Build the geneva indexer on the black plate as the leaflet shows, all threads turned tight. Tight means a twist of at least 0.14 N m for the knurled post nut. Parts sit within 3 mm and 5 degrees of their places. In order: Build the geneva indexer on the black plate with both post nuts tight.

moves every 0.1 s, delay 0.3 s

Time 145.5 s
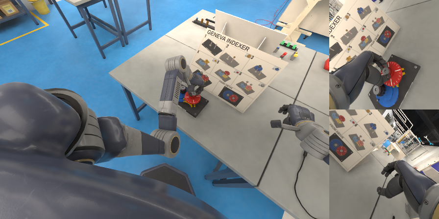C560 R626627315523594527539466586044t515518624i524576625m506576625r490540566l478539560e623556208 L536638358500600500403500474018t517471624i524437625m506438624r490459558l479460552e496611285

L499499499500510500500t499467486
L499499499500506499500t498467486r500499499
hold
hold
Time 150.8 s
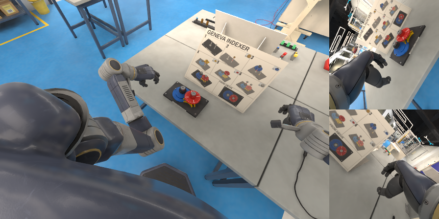C560 R626627315523594527539466586044t515518624i524576625m506576625r490540566l478539560e623556209 L479626365507594532409520463036t515478624i524428626m506428625r490460566l479461560e482619286

hold
hold
hold
hold
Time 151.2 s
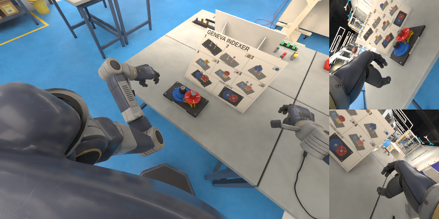C560 R626627315523594527539466586044t515518624i524576625m506576625r490540566l478539560e623556209 L479626365507594532409520463036t515478624i524428626m506428625r490460566l479461560e482619286

done
